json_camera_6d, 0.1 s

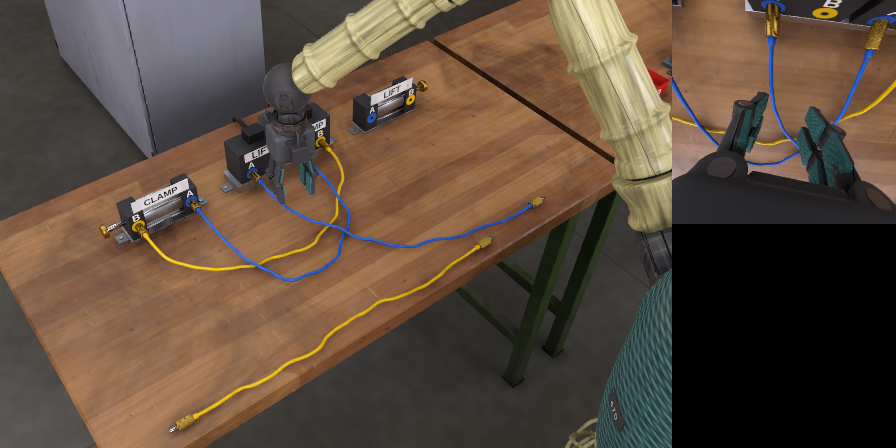R -86 -77 1446, -1 70 71, 90 -31 31, 50. Camera 1069, 1 -69 -72
{"arm": {"position": [-0.086, -0.077, 1.446], "rotation": [-0.435, -0.645, 0.628, 0.900, -0.307, 0.308], "gripper": 0.050}}

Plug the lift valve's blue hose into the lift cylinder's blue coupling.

{"arm": {"position": [-0.034, -0.059, 1.422], "rotation": [-0.264, -0.688, 0.676, 0.964, -0.191, 0.182], "gripper": 0.050}}
